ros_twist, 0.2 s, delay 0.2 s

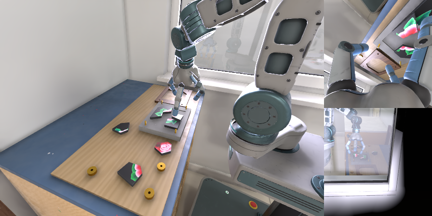R 407 -30 112, 3 -37 -93, 100 7 0, 73, tips 0 -47 158, 123 0 138, 0 46 157, -124 0 138. Base. Camera 216 545 393, 40 -76 -51, -87 -49 4

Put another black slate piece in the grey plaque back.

twist: {linear: {x: 0.000, y: 0.004, z: -0.050}, angular: {x: -0.04, y: -0.02, z: 0.00}}
gripper: {position: 0.073}
thumb: {thumb_x: 0.000, thumb_y: 0.000, thumb_z: 0.000}
index: {index_x: 0.000, index_y: 0.000, index_z: 0.000}
middle: {middle_x: 0.000, middle_y: 0.000, middle_z: 0.000}
ring: {ring_x: 0.000, ring_y: 0.000, ring_z: 0.000}
cmd_vel: {linear: {x: 0.000, y: 0.000}, angular: {z: 0.00}}
